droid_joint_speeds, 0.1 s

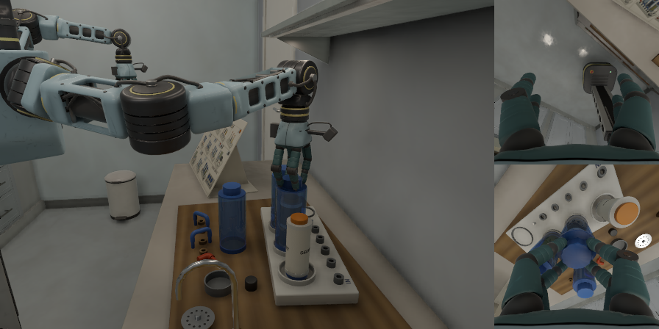R joints 63 75 -53 81 82 -99 165, 465 -507 215, 0 0 -100, -95 -31 0, 26, tips 19 -21 130, 19 21 131, -19 19 130, -19 -19 130. L joints -23 130 27 103 -55 81 -63, 448 319 325, 0 0 -100, 0 -100 0, 112, tips 19 66 131, 19 -66 131, -19 -66 131, -19 66 131. Torso joints 749. Base. Camera -50 -930 470, 63 71 -32, 74 -67 0

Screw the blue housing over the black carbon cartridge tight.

[0.00, -0.02, -0.01, -0.02, -0.05, 0.00, -1.14, 0.71, 0.000, -0.024, 0.001, 0.000, 0.029, 0.003, 0.000, 0.028, 0.003, 0.000, -0.023, 0.001, 0.01, 0.00, 0.00, 0.01, 0.00, 0.00, 0.00, 0.00, 0.000, 0.000, 0.000, 0.000, 0.000, 0.000, 0.000, 0.000, 0.000, 0.000, 0.000, 0.000, 0.000, 0.000, 0.000, 0.00]
